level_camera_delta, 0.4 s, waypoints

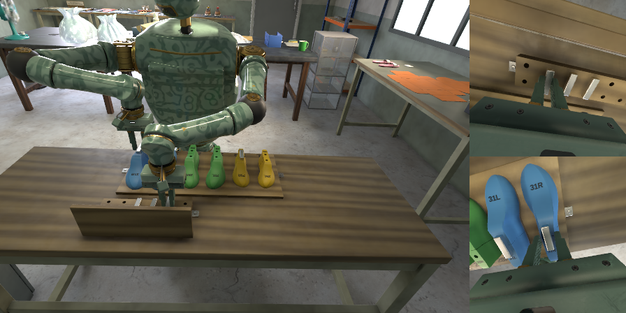R -311 493 749, 0 100 0, -100 0 -1, 27. L -171 540 529, 0 100 -1, -100 0 -1, 13. Base. Camera 590, 3 57 82, 100 -5 0

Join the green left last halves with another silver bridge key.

R499499500500498500500 L510436518500500500487 B500499500
